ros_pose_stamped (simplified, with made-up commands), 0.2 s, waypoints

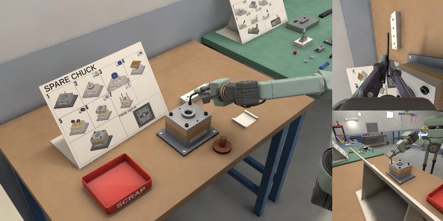R 770 -37 141, 85 -13 -51, -50 8 -86, 6. Base. Camera 81 730 880, 59 -51 -63, -66 -75 -1
pose: {position: {x: 0.7697, y: -0.0373, z: 0.1414}, orientation: {x: -0.564, y: 0.661, z: -0.375, w: 0.324}}
gripper: {position: 0.0057}
base: {forward: 0.0000, left: 0.0000, turn_left: 0.000}

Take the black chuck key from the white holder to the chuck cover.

pose: {position: {x: 0.7701, y: -0.0379, z: 0.1411}, orientation: {x: -0.562, y: 0.658, z: -0.378, w: 0.327}}
gripper: {position: 0.0214}
base: {forward: 0.0000, left: 0.0004, turn_left: 0.000}
